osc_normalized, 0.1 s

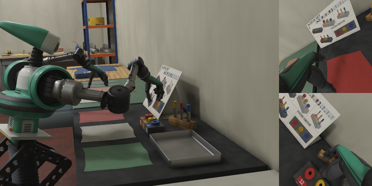R 607 -234 151, 0 -1 -100, 99 -13 0, 33, tips 15 22 125, 24 70 126, 6 70 126, -10 40 66, -21 39 60. L 517 206 186, -1 0 -100, -99 10 1, 96, tips 15 12 123, 21 -106 124, 4 -106 125, -13 -107 122, -28 -104 102. Base. Camera -471 -1638 526, 56 80 -19, 81 -58 -5

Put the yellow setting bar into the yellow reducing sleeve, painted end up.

[0.124, -0.053, 0.019, 0.000, 0.000, 0.000, 0.39, 0.000, -0.006, 0.006, 0.000, 0.013, 0.006, 0.000, 0.002, 0.006, 0.000, 0.000, 0.000, 0.000, 0.000, 0.000, 0.000, 0.000, 0.000, 0.000, 0.000, 0.000, -1.00, 0.000, 0.000, 0.000, 0.000, 0.000, 0.000, 0.000, 0.000, 0.000, 0.000, 0.000, 0.000, 0.000, 0.000, 0.000, 0.000, 0.000, 0.000]
